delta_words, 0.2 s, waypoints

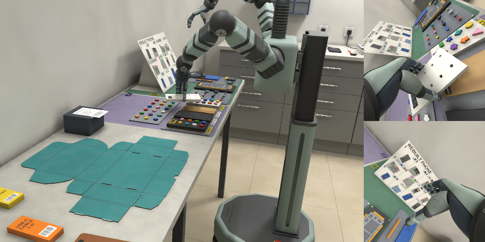R 95 228 2017, 0 100 0, -96 0 28, 81, tips 13 -10 103, 18 89 104, 3 90 105, -11 90 102. L 24 494 1589, 0 100 1, 11 1 -99, 73, tips 13 4 105, 18 -81 105, 4 -82 106, -11 -82 102. Base. Camera 557, 1 36 93, 100 -4 0

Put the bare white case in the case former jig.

R right 0 tipaway 0 L right 32 near 12 cw 9 close 15t499477500i500515501m501505500r500503500 B500500500
